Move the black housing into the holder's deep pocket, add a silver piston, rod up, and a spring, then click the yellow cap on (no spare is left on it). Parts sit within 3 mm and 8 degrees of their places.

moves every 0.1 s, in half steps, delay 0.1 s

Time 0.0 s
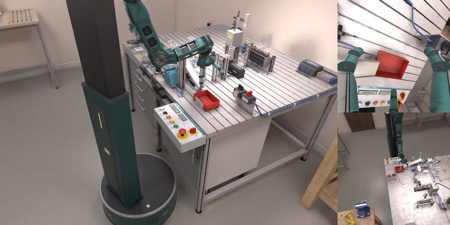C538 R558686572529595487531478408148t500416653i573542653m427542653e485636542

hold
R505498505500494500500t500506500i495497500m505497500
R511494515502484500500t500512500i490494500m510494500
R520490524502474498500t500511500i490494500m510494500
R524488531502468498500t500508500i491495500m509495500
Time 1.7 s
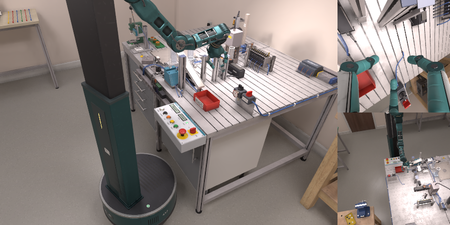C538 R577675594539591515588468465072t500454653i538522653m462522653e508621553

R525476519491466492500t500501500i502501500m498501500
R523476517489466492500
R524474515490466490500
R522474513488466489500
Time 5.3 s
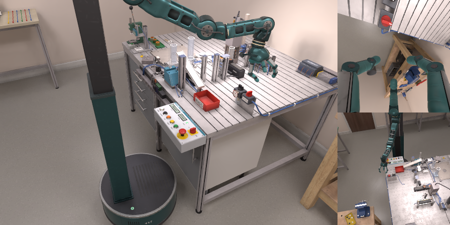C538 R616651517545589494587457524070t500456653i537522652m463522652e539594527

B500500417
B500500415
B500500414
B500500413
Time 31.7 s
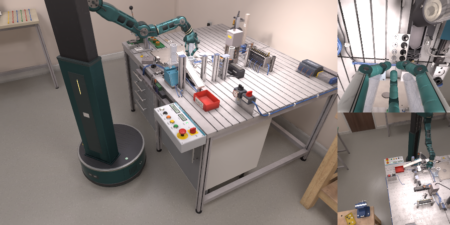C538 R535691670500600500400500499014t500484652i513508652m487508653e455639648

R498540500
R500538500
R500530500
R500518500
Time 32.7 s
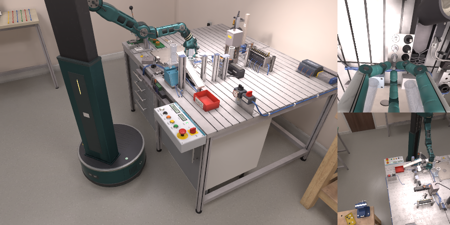C538 R535701670500600500400500499014t500484652i513508652m487508653e455640648

Rt500504500
Rt500504501i495497500m505497500
Rt500504500i495497499m505497499
Rt500502499i497498498m504498498
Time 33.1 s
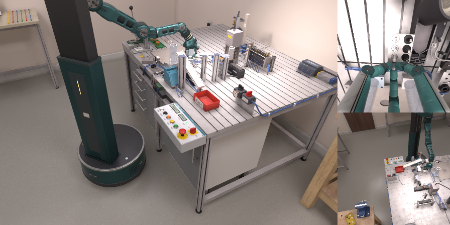C538 R535701670500600500400500498006t500488653i510506653m491505653e455640648

Rt500505496i493496495m508496494
Rt500508495i489494493m512493492
R500498500
R500488500m510494494
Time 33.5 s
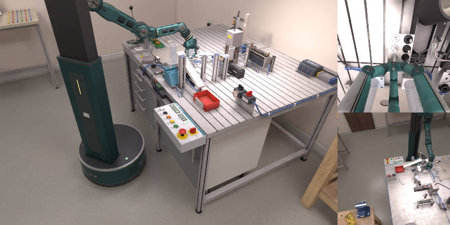C538 R535701670500600500400500498003t500489652i509505652m492504652e455640648

R500472500
R500450500
R496434497
R473430492
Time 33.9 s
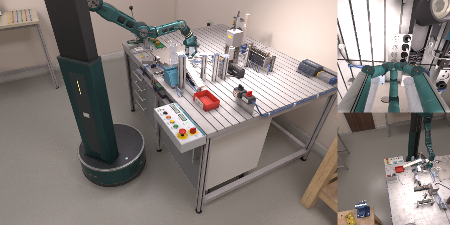C538 R535695670500600500400500499003t500489652i509505652m492504652e455640648

R442438484
R413460476
R398482471
R389498474
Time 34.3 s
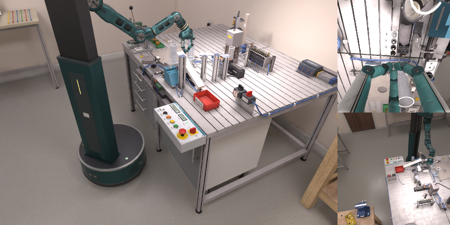C538 R524682667501600500400501499003t500489652i509505652m492504652e448648646

R388504477
R388508488
R389512502
R392518519
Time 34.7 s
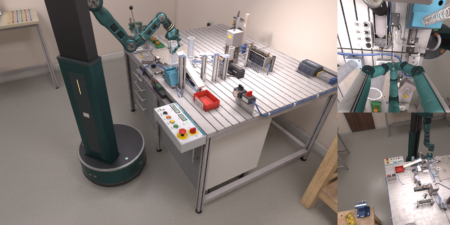C538 R501682662501600500400501498003t500489652i509505652m492504652e432661642

R396526532
R402538539500504502500
R414552542500508502500
R438564534500514502500
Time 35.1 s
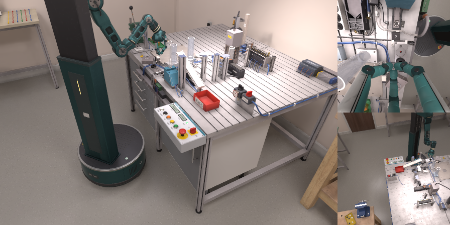C538 R479687668501600500400501500003t500489652i509505652m492504652e415669640

R461570523500518502500
R480560510500516502500
R493542503500512502500
R498520502
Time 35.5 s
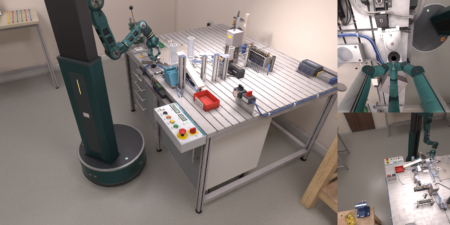C538 R469701673500600500401500511003t500489652i509505652m492504652e405672638

R500506500
R500500500500502498500
hold
R500500500500500500500t500508496i490493494m509494494
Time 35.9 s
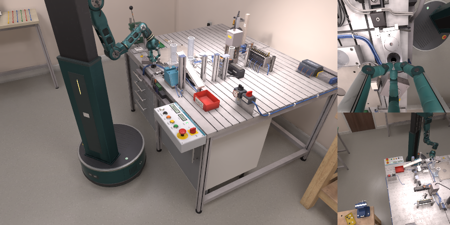C538 R469703673500600500401500514003t500489652i509505652m492504652e405672637

R500502500i491493494m509494494
R500510500i491493494m509494494
R498516502i491493494m509494495
R498520502i491493494m509494495
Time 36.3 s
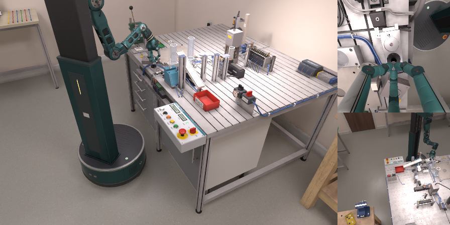C538 R469705673500600500401500514003t500489652i508505652m492504652e404672637

R500518500i491493494m509494495
R500516500i491493494m509493494
R500514500i491493494m509493494
R500512500i491493494m509493494
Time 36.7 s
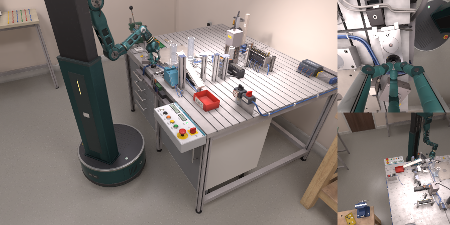C538 R469708673500600500401500514003t500489652i508505652m492504652e403672636

R500510500i491493494m509493494
R500510500i491493494m509493494
R500508500i491493494m509493494
R500504500i491493494m509493494
